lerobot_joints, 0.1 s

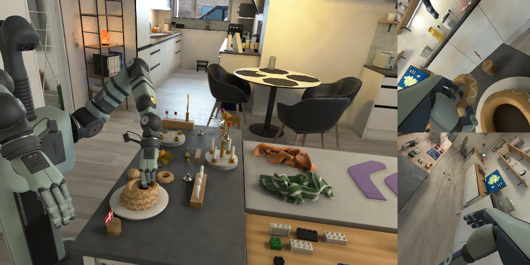R joints 151 27 59 87 71 -22 -32, 532 -178 245, 0 0 -100, 100 0 0, 81, tips 13 -10 103, 18 89 104, 3 90 105, -11 90 102. L joints 156 37 28 118 15 -19 -56, 474 133 99, 4 -6 -100, -64 76 -7, 10, tips 14 -23 91, 15 -53 92, 5 -38 53, -8 -35 48. Torso joints 567. Base. Camera 990 -383 616, -49 77 -41, 83 56 6
{"right_j1.pos": 151.3, "right_j2.pos": 27.2, "right_j3.pos": 58.6, "right_j4.pos": 87.5, "right_j5.pos": 71.2, "right_j6.pos": -22.3, "right_j7.pos": -32.0, "right_grip.pos": 100, "right_thumb_x.pos": 12.5, "right_thumb_y.pos": -10.3, "right_thumb_z.pos": 103.3, "right_index_x.pos": 17.8, "right_index_y.pos": 89.0, "right_index_z.pos": 104.3, "right_middle_x.pos": 3.3, "right_middle_y.pos": 89.6, "right_middle_z.pos": 105.3, "right_ring_x.pos": -10.6, "right_ring_y.pos": 89.9, "right_ring_z.pos": 102.2, "left_j1.pos": 155.9, "left_j2.pos": 37.2, "left_j3.pos": 28.1, "left_j4.pos": 118.0, "left_j5.pos": 15.2, "left_j6.pos": -18.7, "left_j7.pos": -55.6, "left_grip.pos": 12, "left_thumb_x.pos": 14.1, "left_thumb_y.pos": -23.0, "left_thumb_z.pos": 91.0, "left_index_x.pos": 14.7, "left_index_y.pos": -53.0, "left_index_z.pos": 92.0, "left_middle_x.pos": 5.5, "left_middle_y.pos": -37.7, "left_middle_z.pos": 52.6, "left_ring_x.pos": -8.4, "left_ring_y.pos": -35.3, "left_ring_z.pos": 47.7, "t1.pos": 566.6, "forward.pos": 0.0, "left.pos": 0.0, "turn_left.pos": 0.0}

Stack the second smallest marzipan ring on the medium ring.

{"right_j1.pos": 151.3, "right_j2.pos": 27.2, "right_j3.pos": 58.5, "right_j4.pos": 87.4, "right_j5.pos": 71.2, "right_j6.pos": -22.3, "right_j7.pos": -32.1, "right_grip.pos": 100, "right_thumb_x.pos": 12.5, "right_thumb_y.pos": -10.3, "right_thumb_z.pos": 103.3, "right_index_x.pos": 17.8, "right_index_y.pos": 89.0, "right_index_z.pos": 104.3, "right_middle_x.pos": 3.3, "right_middle_y.pos": 89.6, "right_middle_z.pos": 105.3, "right_ring_x.pos": -10.6, "right_ring_y.pos": 89.9, "right_ring_z.pos": 102.2, "left_j1.pos": 162.8, "left_j2.pos": 44.0, "left_j3.pos": 23.0, "left_j4.pos": 123.7, "left_j5.pos": 16.0, "left_j6.pos": -23.1, "left_j7.pos": -63.7, "left_grip.pos": 0, "left_thumb_x.pos": 14.3, "left_thumb_y.pos": -28.8, "left_thumb_z.pos": 87.5, "left_index_x.pos": 16.2, "left_index_y.pos": -44.4, "left_index_z.pos": 87.8, "left_middle_x.pos": 5.5, "left_middle_y.pos": -37.2, "left_middle_z.pos": 53.2, "left_ring_x.pos": -8.4, "left_ring_y.pos": -35.3, "left_ring_z.pos": 47.6, "t1.pos": 566.6, "forward.pos": 0.0, "left.pos": 0.0, "turn_left.pos": 0.0}
